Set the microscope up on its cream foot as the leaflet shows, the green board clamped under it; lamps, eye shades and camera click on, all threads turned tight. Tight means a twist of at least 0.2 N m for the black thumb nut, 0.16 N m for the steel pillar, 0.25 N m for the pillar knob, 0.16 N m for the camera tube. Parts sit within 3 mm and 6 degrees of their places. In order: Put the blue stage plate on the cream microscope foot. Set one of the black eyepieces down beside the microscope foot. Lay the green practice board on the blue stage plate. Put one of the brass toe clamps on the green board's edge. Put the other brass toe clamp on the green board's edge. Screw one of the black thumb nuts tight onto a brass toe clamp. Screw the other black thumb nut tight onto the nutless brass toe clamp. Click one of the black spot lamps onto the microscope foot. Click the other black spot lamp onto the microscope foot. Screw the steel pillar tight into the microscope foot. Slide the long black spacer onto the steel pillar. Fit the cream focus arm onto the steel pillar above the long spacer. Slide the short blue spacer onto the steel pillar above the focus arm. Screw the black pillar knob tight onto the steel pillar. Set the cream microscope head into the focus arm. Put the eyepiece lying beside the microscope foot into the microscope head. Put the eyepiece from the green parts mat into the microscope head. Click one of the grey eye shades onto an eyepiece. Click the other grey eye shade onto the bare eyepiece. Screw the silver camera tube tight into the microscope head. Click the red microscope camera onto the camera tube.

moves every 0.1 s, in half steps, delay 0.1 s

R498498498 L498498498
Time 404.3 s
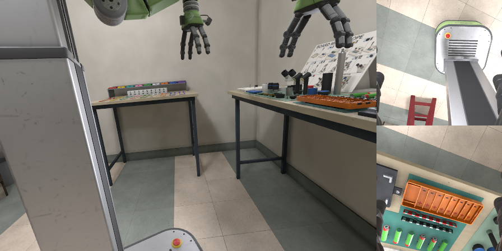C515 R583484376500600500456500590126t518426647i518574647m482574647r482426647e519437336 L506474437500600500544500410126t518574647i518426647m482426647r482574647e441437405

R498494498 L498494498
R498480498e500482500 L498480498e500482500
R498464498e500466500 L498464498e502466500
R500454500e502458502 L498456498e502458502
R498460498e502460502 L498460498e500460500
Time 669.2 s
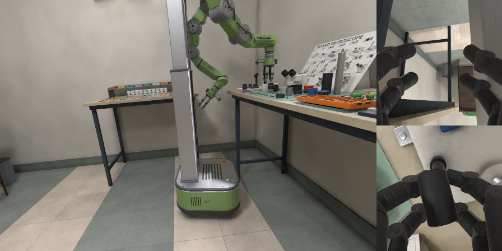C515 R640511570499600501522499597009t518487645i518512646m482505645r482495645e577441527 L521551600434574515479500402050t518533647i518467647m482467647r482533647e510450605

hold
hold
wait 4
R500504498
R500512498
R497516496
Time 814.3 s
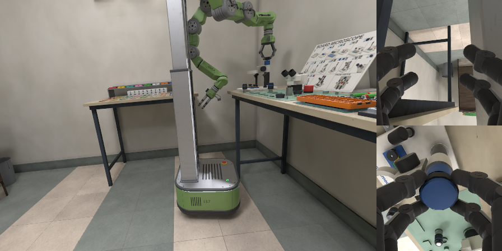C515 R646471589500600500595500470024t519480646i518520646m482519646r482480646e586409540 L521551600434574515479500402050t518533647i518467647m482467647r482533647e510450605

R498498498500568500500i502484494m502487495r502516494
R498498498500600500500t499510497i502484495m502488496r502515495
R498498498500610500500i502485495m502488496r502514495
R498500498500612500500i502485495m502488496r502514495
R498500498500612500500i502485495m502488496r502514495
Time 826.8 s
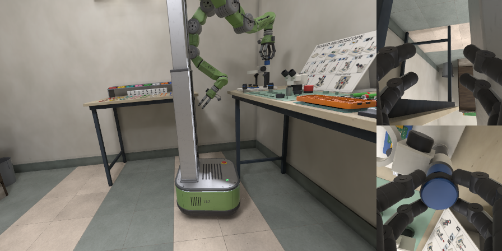C515 R646472590500600500577500563027t519479646i518521646m482522646r482477646e587424542 L521551600434574515479500402050t518533647i518467647m482467647r482533647e510450605

R497500496500384500500t500494500i500506500m500506500r500496499
R497500496500386500500t500493501i500508501m500507501r500494500
R497498496500386500500
R497498496500386500500
R498500498500386500500t499498500i500502500m500502500
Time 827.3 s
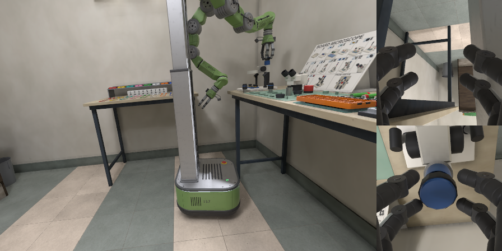C515 R646471590500600500492500600041t519471646i518528646m482528647r482471646e587423542 L521551600434574515479500402050t518533647i518467647m482467647r482533647e510450605

R498498498500386500500
R497498496500386500500
R498498498500384500500
R498498498500386500500
R498498498500386500500
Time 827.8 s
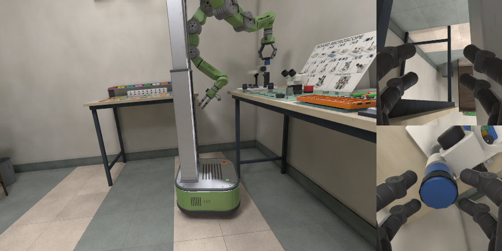C515 R646471590500600500409500541045t518469646i518530646m482530647r482470646e587421541 L521551600434574515479500402050t518533647i518467647m482467647r482533647e510450605

R497498496500386500500
R498498498500386500500
R498498498500386500500
R498500498500384500500
R497500496500386500500
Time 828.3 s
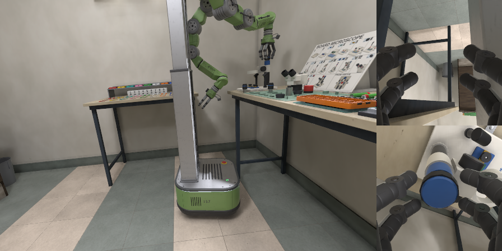C515 R646471590500600500420500440045t518469646i518530646m482530647r482470646e586418541 L521551600434574515479500402050t518533647i518467647m482467647r482533647e510450605

R498498498500386500500
R498496498502386500500
R498498498502384500500
R497500496500386500500
R498498498500386500500
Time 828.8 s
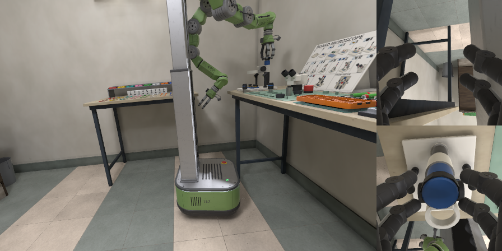C515 R646472590500600500514500401045t518469646i518530646m482530647r482470646e586415541 L521551600434574515479500402050t518533647i518467647m482467647r482533647e510450605

R498498498500386500500
R498498498500392500500e498478500
R498498498500432500500 Le502498500
hold
hold
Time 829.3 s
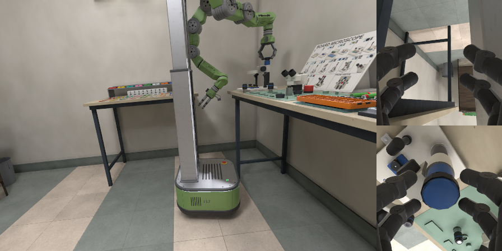C515 R646471590500600500587500451045t518469646i518530646m482530647r482470646e586410541 L521551600434574515479500402050t518533647i518467647m482467647r482533647e510449605

hold
hold
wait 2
R497500496
hold
hold
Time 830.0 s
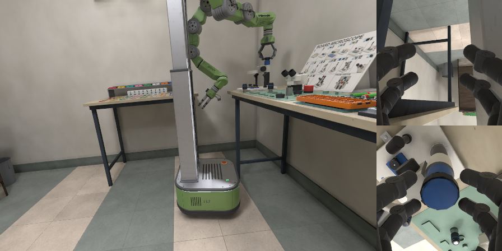C515 R646472590500600500588500452045t518469646i518530646m482530647r482470646e586411541 L521551600434574515479500402050t518533647i518467647m482467647r482533647e510450605

hold
Rt500505500i500495500m500494500r500505500
Rt500511500i500489500m500489500r500511500
Rt500512500i500488500m500488500r500511500
Rt500501500i500497500m500497500r500502500
Rt500504499i500494498m500492498r500506498
Rt500508497i500488496m500487495r500511496
